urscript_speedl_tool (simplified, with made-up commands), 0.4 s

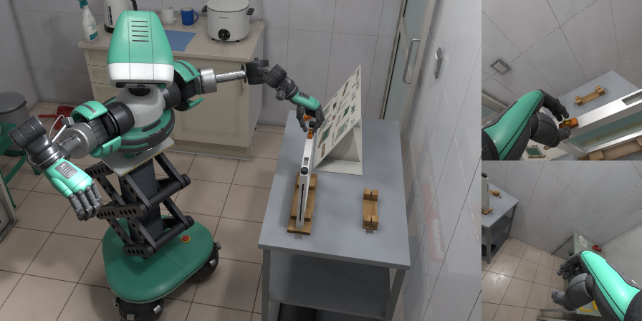R -383 834 894, 0 100 0, 89 0 -46, 30, tips 15 25 125, 21 69 125, 4 69 126, -13 70 121, -27 72 109. L 232 985 1446, 12 99 -12, -99 13 8, 15, tips 14 -31 125, 24 -59 126, 6 -62 125, -10 -43 56, -22 -42 51. Base. Camera 2049, -1 61 79, 100 1 0

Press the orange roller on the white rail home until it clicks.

right: speedl(in_tool([0.000, 0.000, 0.000, 0.00, 0.00, 0.00]), a=5)
right: rq_move(177)
right: set_thumb([0.000, 0.000, 0.000])
right: set_index([0.000, 0.000, 0.000])
right: set_middle([0.000, 0.000, 0.000])
right: set_ring([0.000, 0.000, 0.000])
right: set_little([0.000, 0.000, 0.000])
left: speedl(in_tool([0.006, -0.004, -0.023, -0.31, -0.26, 0.01]), a=5)
left: rq_move(199)
left: set_thumb([0.002, 0.000, 0.000])
left: set_index([0.000, -0.011, -0.002])
left: set_middle([0.000, -0.004, 0.000])
left: set_ring([0.000, 0.004, 0.019])
left: set_little([0.000, 0.004, 0.015])
set_base([0.000, 0.000, 0.000])
